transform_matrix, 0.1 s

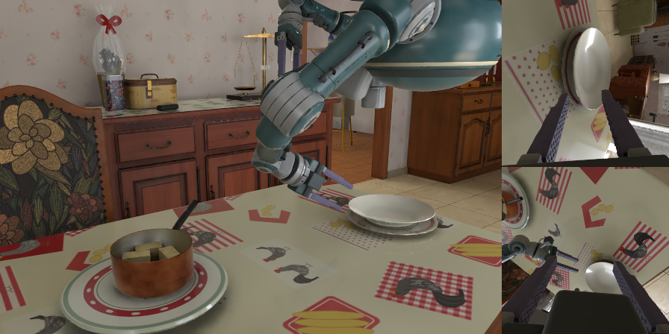R 351 -105 358, -14 36 -92, -4 -93 -36, 80. L 152 35 97, -48 -71 -52, -33 -40 86, 45. Camera -123 951 408, 48 -84 -25, -87 -49 -2
right matrix: 0.990 -0.040 -0.138 0.351 0.013 -0.933 0.361 -0.105 -0.143 -0.359 -0.922 0.358; gripper: 0.080
left matrix: 0.811 -0.333 -0.481 0.152 -0.583 -0.396 -0.709 0.035 0.045 0.856 -0.515 0.097; gripper: 0.045

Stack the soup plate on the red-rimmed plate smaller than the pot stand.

done
